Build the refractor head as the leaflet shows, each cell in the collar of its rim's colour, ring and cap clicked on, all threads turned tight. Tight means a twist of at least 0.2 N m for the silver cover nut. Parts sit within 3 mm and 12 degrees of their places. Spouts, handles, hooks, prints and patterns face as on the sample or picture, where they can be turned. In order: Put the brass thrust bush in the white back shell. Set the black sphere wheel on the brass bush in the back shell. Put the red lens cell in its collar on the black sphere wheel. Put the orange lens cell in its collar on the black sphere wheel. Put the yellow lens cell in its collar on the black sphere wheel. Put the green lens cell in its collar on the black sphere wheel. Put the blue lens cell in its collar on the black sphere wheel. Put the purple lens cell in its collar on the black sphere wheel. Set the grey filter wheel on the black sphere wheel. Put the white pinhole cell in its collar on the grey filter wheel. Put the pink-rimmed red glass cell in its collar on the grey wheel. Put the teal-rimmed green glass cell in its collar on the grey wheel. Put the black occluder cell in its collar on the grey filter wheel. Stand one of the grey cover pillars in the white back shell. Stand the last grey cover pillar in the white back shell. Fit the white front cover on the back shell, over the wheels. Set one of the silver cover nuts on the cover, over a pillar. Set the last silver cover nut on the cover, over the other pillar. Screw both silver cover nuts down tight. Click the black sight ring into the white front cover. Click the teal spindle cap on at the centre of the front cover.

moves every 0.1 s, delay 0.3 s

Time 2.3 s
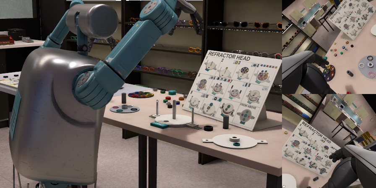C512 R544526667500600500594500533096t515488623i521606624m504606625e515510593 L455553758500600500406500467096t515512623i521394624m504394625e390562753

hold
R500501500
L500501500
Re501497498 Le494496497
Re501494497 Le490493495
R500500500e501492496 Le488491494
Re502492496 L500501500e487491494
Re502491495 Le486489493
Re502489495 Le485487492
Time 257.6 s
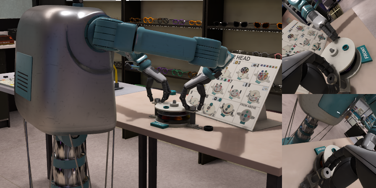C512 R552598659501600500407500536031t515523624i524570625m506570625e551537589 L519598694500600500404500529028t516475624i524431625m506432625e450537757

L501500500500524500500t503468486i498514495m499513493
L502500501500530500500t503470487
L503499501500531499500t501470488i499513496m500514495
L503499500500529499500
L503499500500527499500t498471488m500511496
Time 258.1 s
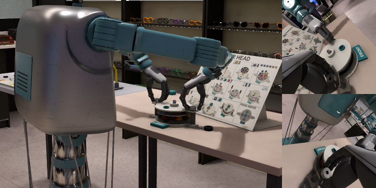C512 R552598659501600500407501536031t515523624i524570625m506570625e551537589 L519598694500600500413499550017t518469623i523437624m505437623e450533758

L502499499500525499500t495470487i498514495
L502499498499522500500
L502499498499516500500t491471487i498516494
L502499499500511499500
L502499498501508499500
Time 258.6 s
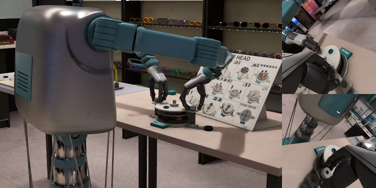C512 R552598659501600500407501536031t515523624i524570625m506570625e551537589 L519598694501600500447500585014t524468623i524436625m505441623e453533756

L502499498500507500500t488472488i497515495
L500500500500500500500
Lt487472487
Lt486473487
hold
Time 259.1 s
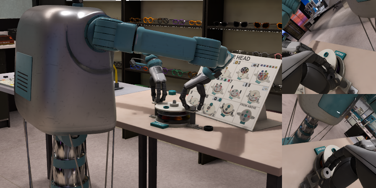C512 R552598659501600500407501536031t515523624i524570625m506570625e551537589 L519598694500600500461500592013t525467623i525437625m504441623e453534755

Lt485473487
Rt500501500i500499500 Lt490475489i497514495m501509496
R500500500t500506500i500494500m500494500 L501500499t494489496i499506498m501504498
R499499501t500509500i500492500m500492500 L502500498t501500500i501500500m500500499
Rt501510498i499496499m500496499 Lt500501500i500499500m500499500
Rt500499500i500498500m500499500 L501500498t499501500i500498500m500497500
R500499500500509500500t500506498i500497499m500497499 Lt498501499i500497500
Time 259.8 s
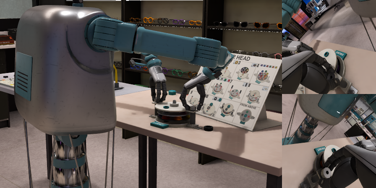C512 R552598660501600500407501536023t515527624i524565625m506565625e551537589 L519598695501600500458500591015t525468623i525436625m504440623e453534755

R499499500500521500500t502519495i499490498m500491497 Lt498502499i500496500m500496500
R499500499500529500500t503532488i498485495m499486494 Lt493506500i499495500m501494501
R499500499500531500500t505534486i497484494m499485493 Lt490507501i499495501m501494502
R499499500500529500500t506534486m499484493e498494474 Lt488506501m502495501
R499499501501527500500 Lt494503501i499500500m501497501
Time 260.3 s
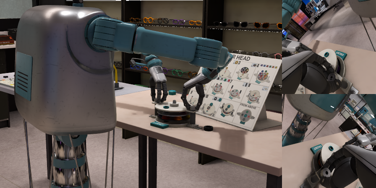C512 R552598659501600500419501559018t513530624i524562625m506563625e551537582 L520598694501600500459500591025t524473623i525432625m504435623e454534755

R500499501501525500500t509533486m499483493 Lt499500500
R500499501500523500500t511533486
R500499501500517500500
R500499501500511500500 Lt500499500
R500500501500508500500t513533485
